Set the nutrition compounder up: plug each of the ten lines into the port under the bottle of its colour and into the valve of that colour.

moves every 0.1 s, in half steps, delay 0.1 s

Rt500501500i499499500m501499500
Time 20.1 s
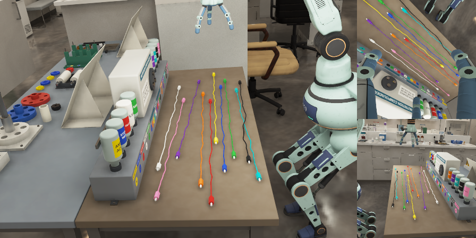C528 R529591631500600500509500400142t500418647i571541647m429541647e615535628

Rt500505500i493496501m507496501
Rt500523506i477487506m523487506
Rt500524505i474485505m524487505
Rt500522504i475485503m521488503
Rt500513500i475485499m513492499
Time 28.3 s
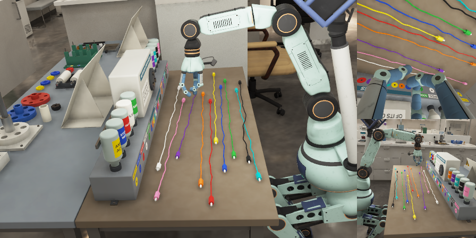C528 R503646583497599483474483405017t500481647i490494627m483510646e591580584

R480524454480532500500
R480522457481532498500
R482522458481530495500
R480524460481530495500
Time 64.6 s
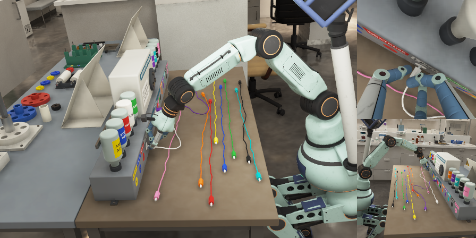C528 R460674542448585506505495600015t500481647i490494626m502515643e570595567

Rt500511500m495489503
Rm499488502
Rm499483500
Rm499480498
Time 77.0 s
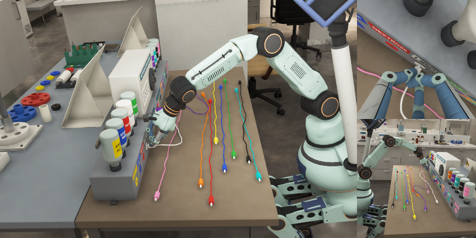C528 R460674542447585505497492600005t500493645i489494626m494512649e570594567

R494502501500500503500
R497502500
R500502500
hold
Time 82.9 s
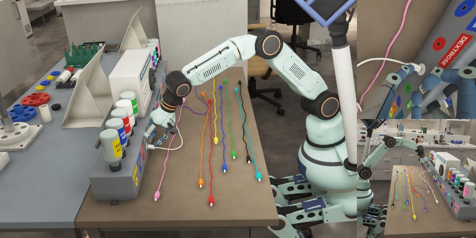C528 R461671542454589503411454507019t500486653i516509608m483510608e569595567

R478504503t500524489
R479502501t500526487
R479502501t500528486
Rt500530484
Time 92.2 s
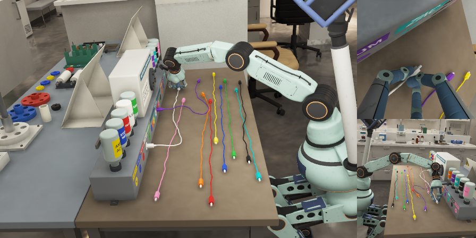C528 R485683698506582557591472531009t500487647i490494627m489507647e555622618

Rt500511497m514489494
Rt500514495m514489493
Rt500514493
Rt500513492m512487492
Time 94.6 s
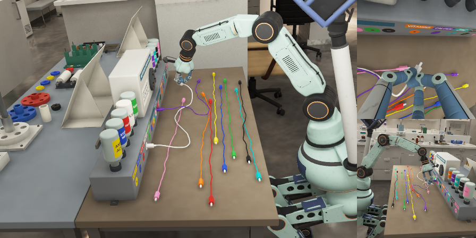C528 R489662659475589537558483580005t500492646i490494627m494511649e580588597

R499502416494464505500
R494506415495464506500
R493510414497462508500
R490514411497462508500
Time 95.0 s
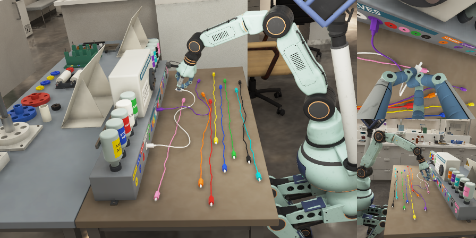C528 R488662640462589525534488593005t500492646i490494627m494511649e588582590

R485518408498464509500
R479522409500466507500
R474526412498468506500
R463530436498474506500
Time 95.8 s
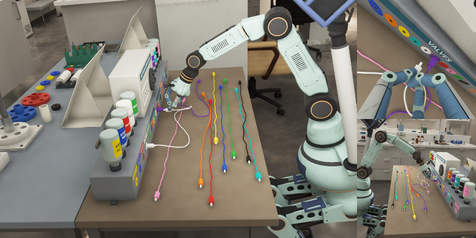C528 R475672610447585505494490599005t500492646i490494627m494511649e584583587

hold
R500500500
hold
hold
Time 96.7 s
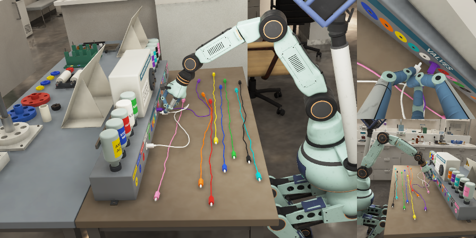C528 R471674610447584505493490599007t500489648i490494627m491508648e582585588

Rt500509497m510480488
Rt500514492m515485488
hold
Rt500499499
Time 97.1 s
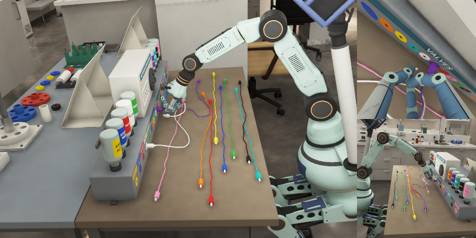C528 R471674610447584505493490599007t500493648i490493626m487491643e582585588

hold
hold
hold
R513500500500496497500
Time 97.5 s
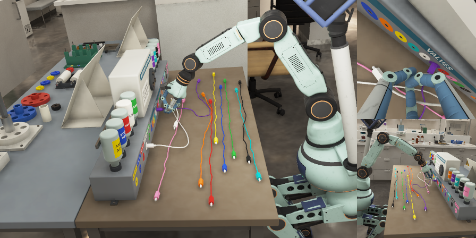C528 R471674610447584505493490599009t500491647i490492625m488490643e582585588

R526502499502492494500
R524506501502484491500
R516510502501474488500t500502499
R509516504500468490500
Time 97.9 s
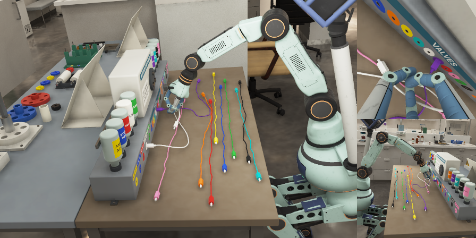C528 R476674610450586502487490599009t500491647i490492625m488490642e583584588

R506518505499466492500t500503498
R504522505499468492500
R499524504498472493500t500503498
R499524502496484495500t500503498
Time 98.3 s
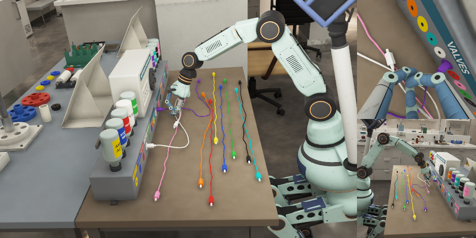C528 R477678611457590490463492592008t500493646i490492625m488490642e579587591

R502520501498494496500t500503498
R502514501t500503498
Rt500503498
Rt500503498
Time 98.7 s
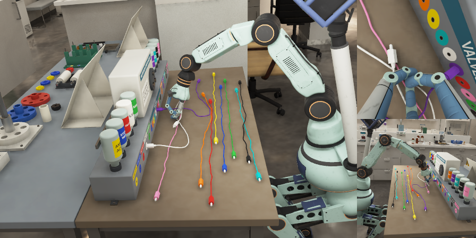C528 R477682611460591486455494589007t500493645i490492625m488490642e576589593

hold
Rt500503498
Rt500495499m502512503
Rt500490500m496520504
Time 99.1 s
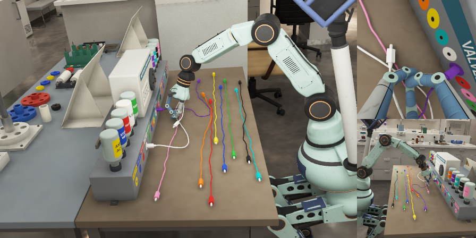C528 R477682611460591486455494589007t500494644i490492625m488490642e576589593

Rt500492499
Rt500497498
hold
hold
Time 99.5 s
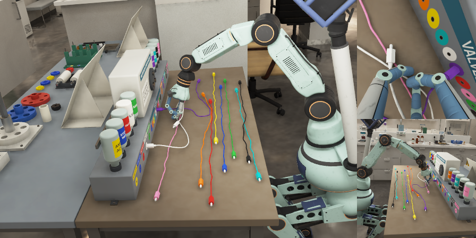C528 R477682611460591486455494589013t500486643i490494626m485509646e576589593

Rm499500500
Rt500498502
hold
Rt500499501
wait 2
R500488500
R500474500t500499501
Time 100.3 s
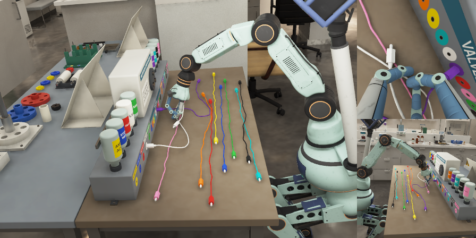C528 R477682611460591486455494589014t500486643i490494626m484509646e576589593

R500462500
R500458500
R500472500
hold
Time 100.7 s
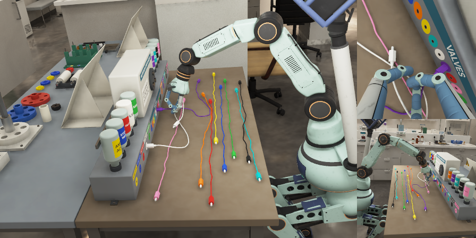C528 R477674611460591486455494589015t500484644i490494626m484509646e578588592

Rt500499500
Rt500499501
R501498498t500499501
R509490494t500499501
R517482491502496501500t500499501
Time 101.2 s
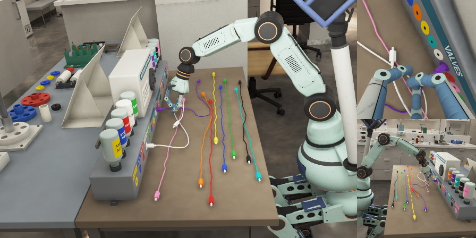C528 R478674611460591486455494589015t500483645i490494626m484509646e579587592

R516480489502484504500
R510486487502472504500t500499501
R506492489503466502500t500498501
R506494489503464502500
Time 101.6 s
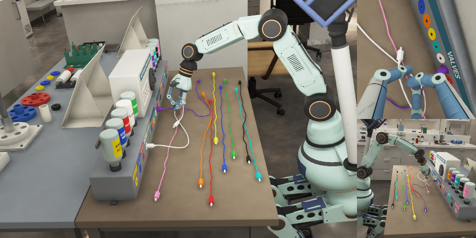C528 R481670608460590482443492582016t500482646i490494626m484509646e582585591

R504494491502464504500
R503494492502466507500
R502494491502466507500
R503496490502466507500
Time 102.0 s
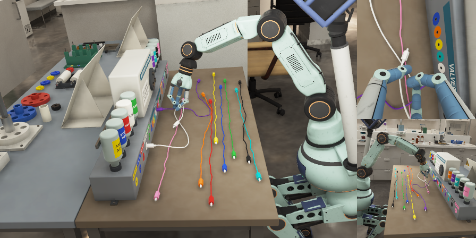C528 R482669606463589473424487564017t500481647i490494626m484509646e581586592

R504498491501464508500
R504498491500466510500
R502498491500466510500
R502500491500466510500
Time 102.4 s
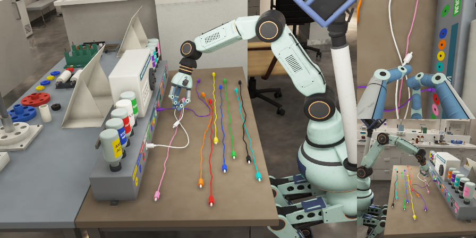C528 R482668603465587465411481542017t500481647i490494626m484509646e580587593

R503504492500466510500
R504506491500466510500
R503512492497466510500
R501518496497470510500
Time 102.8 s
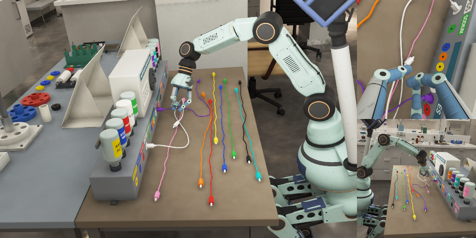C528 R483669601468584456405474518017t500481647i490494626m484509646e578588595

R500528500496478505500
R500534500496488499500
R500524500
R500508500
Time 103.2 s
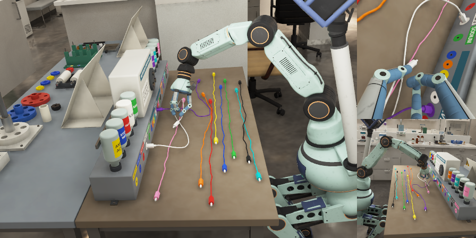C528 R483674601473582449404472506017t500481647i490494626m484509646e574592598

hold
hold
R504494491500498500500
R509488482
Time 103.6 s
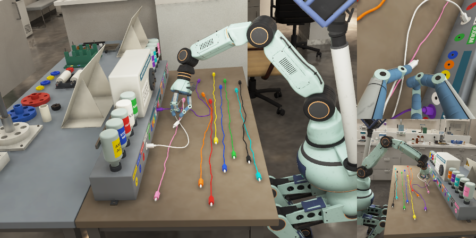C528 R483675601473582449404472506017t500481647i490494626m484509646e573592598

R514488468502498501500
R517494458502500501500
R521498450500502503500
R521502450502502501500
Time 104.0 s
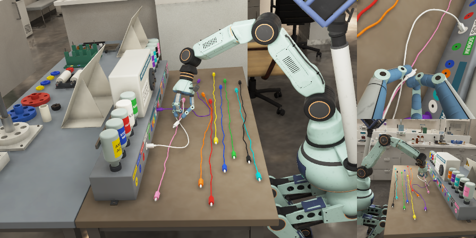C528 R486673593472582450405471505017t500481647i490494626m484509646e577589595

R517508458
R510512470500498497500
R505510484
hold
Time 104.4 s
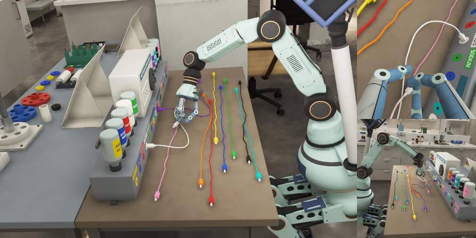C528 R489675585473582450404471505017t500481647i490494626m484509646e581586591

hold
hold
R502494491499498502500
R505488481
R507488468
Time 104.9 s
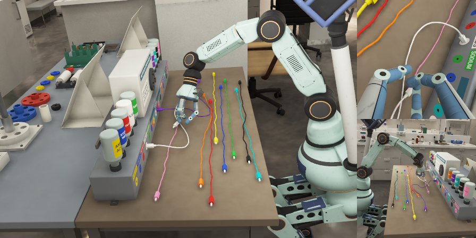C528 R490675584473582450404471504017t500481647i490494626m484509646e581586591

R508494456
R510498447500502500500
R512498441500504500500
R511500440500504500500
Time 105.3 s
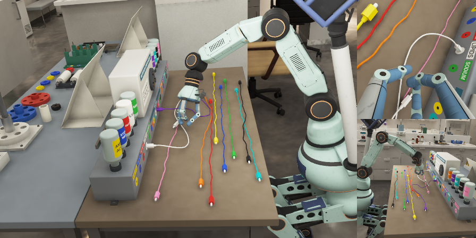C528 R491673577472582450405471504017t500481647i490494626m484509646e584584587

R510502447
R507508458498500499500
R506510469498498499500
R503508482
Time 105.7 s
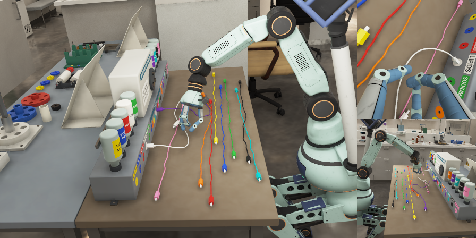C528 R493673565471582450405471506017t500481647i490494626m484509646e587582584

R501504496498498499500
hold
R500500500
R500498500
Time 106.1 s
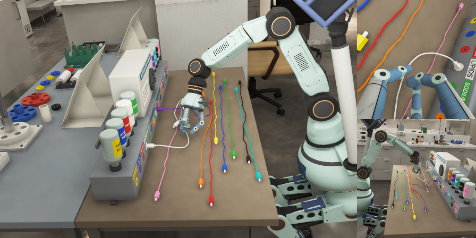C528 R494675562473582449404472505017t500481647i490494626m484509646e586582584

R498492509500502503500
R494486521502504504500
R493484535502506504500
R489486547502508501500
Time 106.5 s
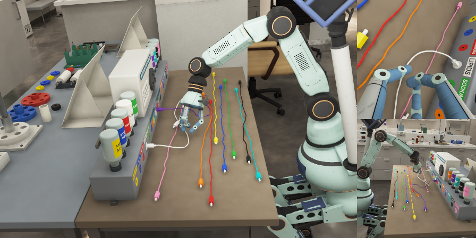C528 R493673564471582450405470507017t500481647i490494626m484509646e587582584

R486488557502508501500
R482488567502508501500
R480486575500508503500
R480486583500508503500
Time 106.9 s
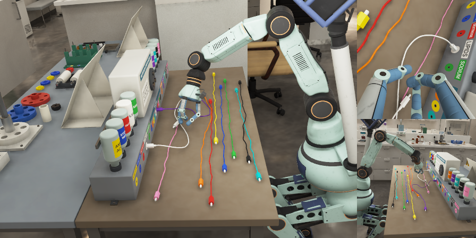C528 R491670576467582452406469512017t500481647i490494626m484509646e587582587

R480490583502506501500
R480496575502506501500
R483506568500506500500
R487518553500506497500
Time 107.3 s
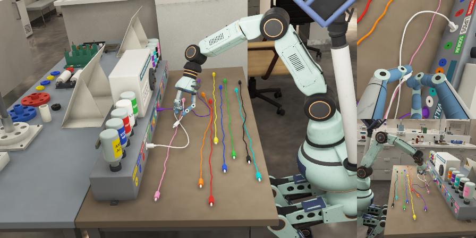C528 R487668591464581454407468515017t500481647i490494626m483509646e583585591

R492530530498502496500
R497534510498500496500
R498524503
R500510500500502497500
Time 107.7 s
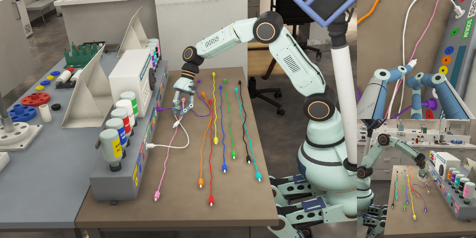C528 R484673601465582454406470518017t500481647i490494626m483509646e578588595

hold
hold
R506484499502500501500
R514468498502500504500
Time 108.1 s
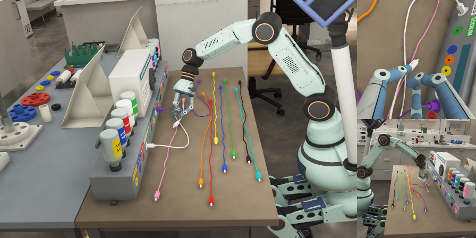C528 R484675601466582454406471519017t500481647i490494626m483509646e578589596

R527460498500498503500
R537458498498498499500
R540464498500500497500
R534474496
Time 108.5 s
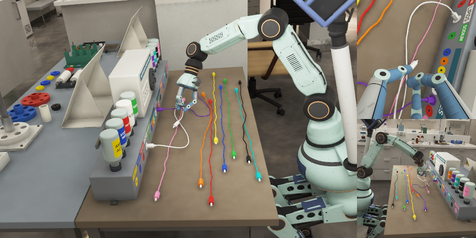C528 R490667600465582454406470518017t500481647i490494626m483509646e584584593

R520488497
hold
hold
hold
